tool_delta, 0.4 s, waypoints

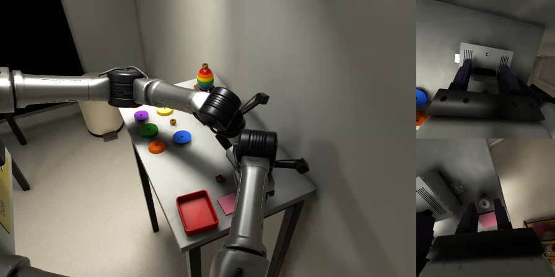R 110 642 471, 8 99 10, 23 8 -97, 34. L 96 607 592, 42 89 20, 43 0 -90, 54. Base. Camera 684, 0 70 72, 100 1 0

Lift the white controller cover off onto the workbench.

R496507492518521489500 L495501510500500500500 B500500500
